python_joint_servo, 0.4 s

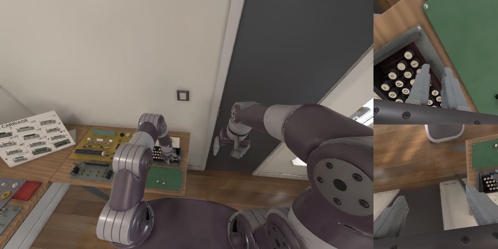R joints -11 -6 9 123 0 55 11, 321 -139 442, 0 0 -100, 0 100 0, 94. L joints -3 57 28 82 1 13 52, 449 167 64, 0 0 -100, -76 65 0, 22. Torso joints 864. Base. Camera 21 7 931, 67 6 -74, 9 -100 0
right.servo_j([-0.188, -0.109, 0.153, 2.146, 0.000, 0.953, 0.188])
right.gripper.move(0.094)
left.servo_j([-0.054, 0.997, 0.492, 1.428, 0.013, 0.222, 0.908])
left.gripper.move(0.022)
torso.move(0.864)
base.move(0.000, 0.000, 0.000)

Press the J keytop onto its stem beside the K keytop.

right.servo_j([-0.188, -0.109, 0.153, 2.147, 0.000, 0.952, 0.188])
left.servo_j([-0.033, 0.813, 0.808, 1.506, 0.198, 0.015, 1.520])
